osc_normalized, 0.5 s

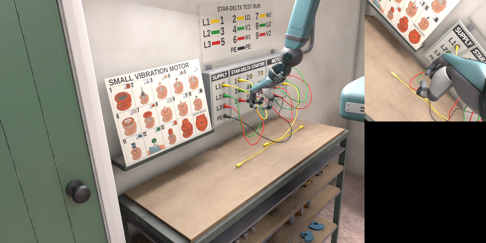R 469 78 1101, -2 2 -100, 99 12 -2, 10, tips 17 29 106, 17 65 108, 6 43 74. Camera -183 1025 1472, 72 -61 -33, -66 -74 -9

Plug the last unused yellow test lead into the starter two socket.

[0.094, 0.296, -0.707, 0.221, -0.001, -0.166, 0.80, 0.000, 0.000, 0.000, 0.000, 0.000, 0.000, 0.000, 0.000, 0.000]
